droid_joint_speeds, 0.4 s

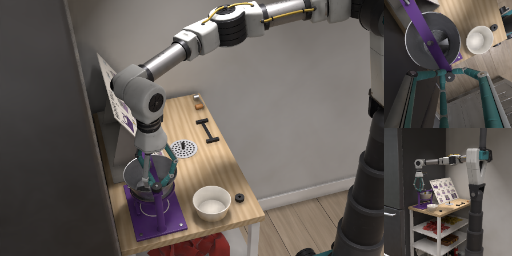R joints 82 15 -87 44 -96 85 91, 692 -72 187, 0 -1 -100, -49 87 -1, 16, tips 0 -11 197, 13 10 198, -9 -12 193. Torso joints 525. Base. Camera 857 849 1109, -23 -75 -62, -95 32 -4

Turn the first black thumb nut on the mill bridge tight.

[0.00, 0.01, 0.01, 0.02, 0.02, -0.01, -0.38, 0.89, 0.000, -0.012, 0.002, 0.017, 0.006, 0.003, -0.014, 0.000, 0.000, 0.000, 0.000, 0.000, 0.000]
